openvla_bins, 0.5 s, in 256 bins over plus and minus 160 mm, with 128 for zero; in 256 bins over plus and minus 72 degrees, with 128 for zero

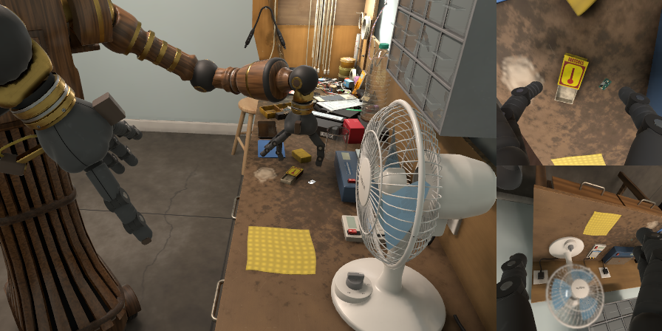R -151 33 514, 39 62 68, -32 -60 73, 126, tips 0 -76 145, 23 74 146, 0 74 146, -23 102 129. L 148 -21 1134, 1 88 48, 95 15 -28, 94, tips 0 59 145, 23 -103 129, 0 -53 147, -23 -102 130. Camera 596, 1 -87 -49

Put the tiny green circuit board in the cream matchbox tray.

128 128 128 128 128 128 255 128 128 128 128 128 128 128 128 128 128 128 128 135 129 125 128 111 119 117 128 119 127 128 128 128 128 143 115 128 128 128
